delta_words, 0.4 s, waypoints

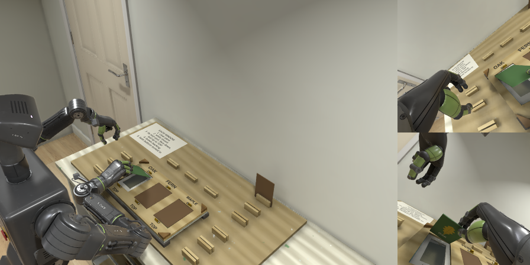R -308 991 1167, 52 59 62, 45 -80 39, 0, tips 15 40 125, 23 54 125, 7 52 126, -10 42 57, -21 41 52. L -405 938 1314, 0 100 1, -75 1 -66, 36, tips 15 -21 124, 24 -73 125, 6 -72 125, -10 -41 66, -21 -39 60. Base. Camera 1977, -1 57 82, 100 2 0

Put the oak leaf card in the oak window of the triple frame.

R right 5 down 4 near 6 tipnear 1 cw 1 tipright 1t501508497i499497499m499495497r500499499l500500500 L right 0 open 1t500500500i500500500m500501500r500500500l500500500 B500500500
